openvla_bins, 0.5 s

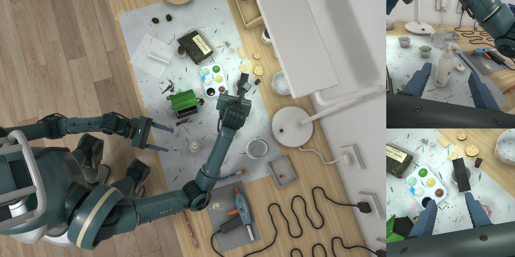R 151 -122 1062, 14 -43 89, 97 24 -4, 48. L -92 42 1040, 93 28 24, -25 96 -15, 63. Camera 1928, 0 -15 -99

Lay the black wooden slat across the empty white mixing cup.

125 129 124 128 128 128 111 128 128 128 128 128 128 146
